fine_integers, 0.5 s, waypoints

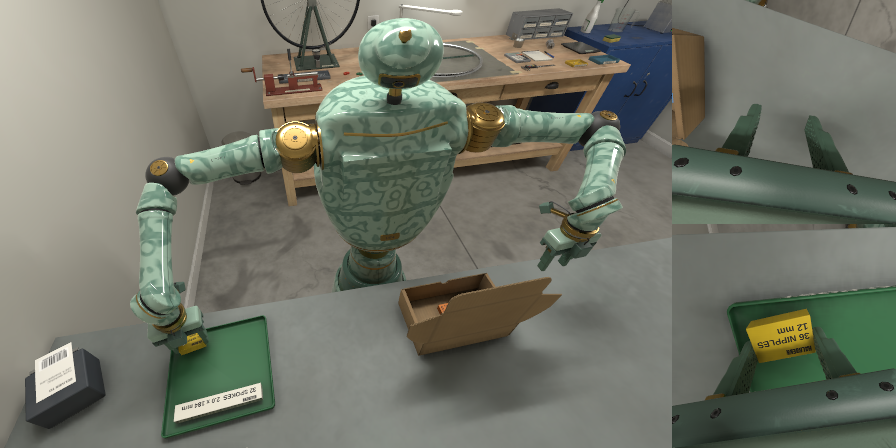R 345 -578 37, 0 -1 -100, -21 98 -1, 61. L 341 385 141, 1 4 -100, -6 100 4, 51. Base. Camera 751 -244 824, -69 9 -72, 16 99 -3
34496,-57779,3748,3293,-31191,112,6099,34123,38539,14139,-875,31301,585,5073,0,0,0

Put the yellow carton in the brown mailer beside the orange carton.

33340,-45286,9056,9551,-29814,117,5506,34081,38586,14164,-874,31291,574,5073,9,-14,0
